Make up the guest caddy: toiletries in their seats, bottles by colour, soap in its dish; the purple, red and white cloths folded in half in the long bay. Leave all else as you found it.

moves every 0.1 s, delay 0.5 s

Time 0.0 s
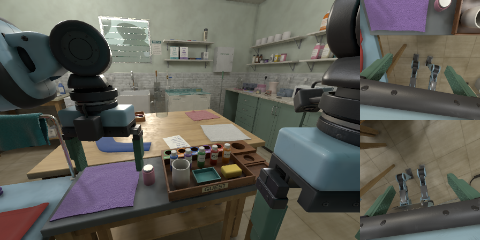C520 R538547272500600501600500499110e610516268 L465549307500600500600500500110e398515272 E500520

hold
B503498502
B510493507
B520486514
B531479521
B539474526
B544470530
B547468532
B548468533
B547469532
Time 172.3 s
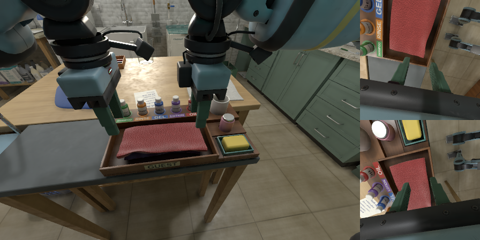C542 R511552308500600500513500401043e586510294 L466552302500600500513500401042e399516268 E491542

hold
B500499501
B500497502
B500495503
B500493503
B500491505
B500489506
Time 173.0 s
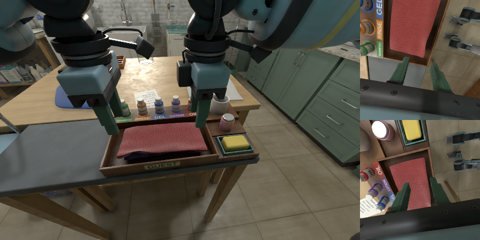C542 R511552308500600500513500401043e586510294 L466551302500600500513500401045e400515268 E491542

B500487507
B500486508
B501484510
B501482511
B500480512
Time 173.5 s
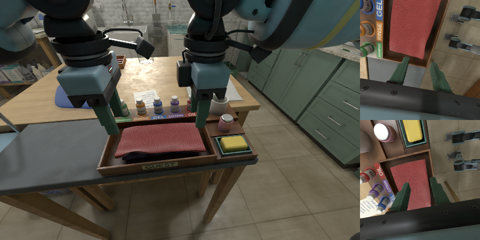C542 R511552308500600500513500401043e586510294 L466551302500600500513500401045e400515268 E491542

B500478512
B500476513
B501475515
B501473516
B501472516
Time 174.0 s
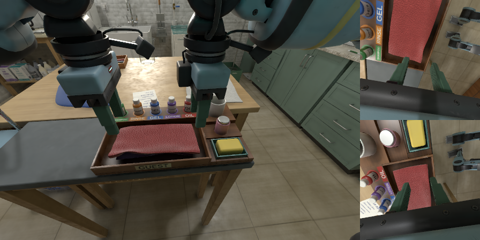C542 R511552308500600500513500401043e586510294 L466551302500600500513500401045e400515268 E491542

B501471517
B501469518
B500468519
B500467519
B501466519
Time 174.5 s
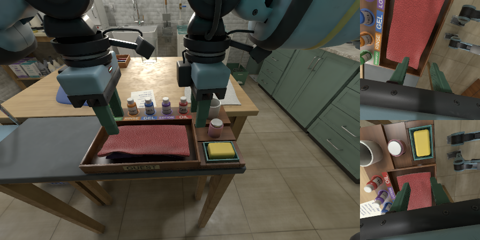C542 R511552308500600500513500401043e586510294 L466551302500600500513500401045e400515268 E491542

B501464520
B501463521
B501463522
B501462522
B501461523
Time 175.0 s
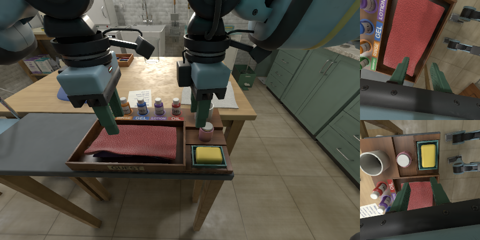C542 R511552308500600500513500401043e586510294 L466551302500600500513500401045e399515268 E491542

B502461523
B502461523
B501460523
B501459523
B501459523
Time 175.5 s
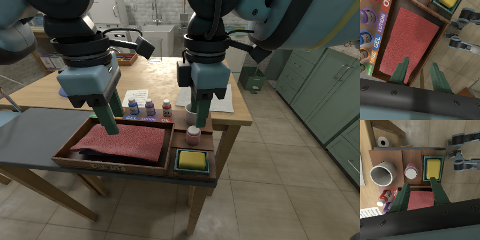C542 R511552308500600500513500401043e586510294 L466551302500600500513500401045e400515268 E491542

B501459524
B501459524
B501459524
B501460523
B502460523
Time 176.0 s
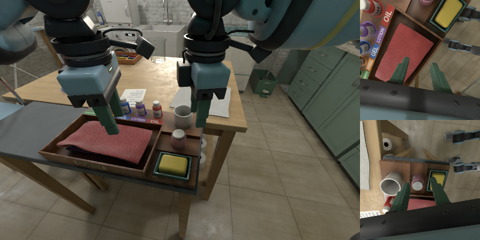C542 R511552308500600500513500401043e586510294 L466551302500600500513500401045e400515268 E491542

B502461523
B501461523
B501461522
B501462522
B501463521
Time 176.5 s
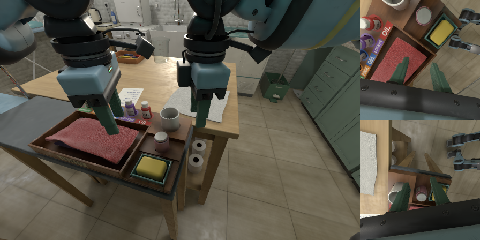C542 R511552308500600500513500401043e586510294 L466551302500600500513500401045e399515268 E491542

B501464521
B501465520
B501466520
B501467519
B501468518
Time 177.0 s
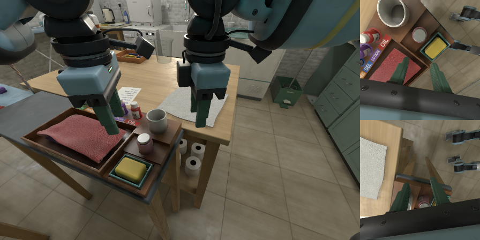C542 R511552308500600500513500401043e585510294 L466551302500600500513500401045e399515268 E491542

B501470518
B500471517
B500472516
B501473515
B501475514
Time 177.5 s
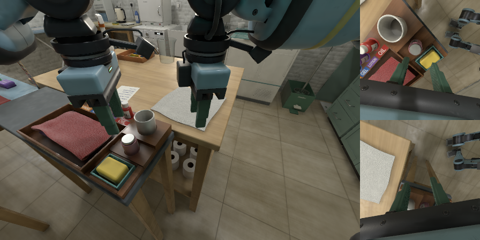C542 R511552308500600500513500401043e585510294 L466551302500600500513500401045e399515268 E491542

B500477513
B500479513
B500481512
B501482510
B501484509
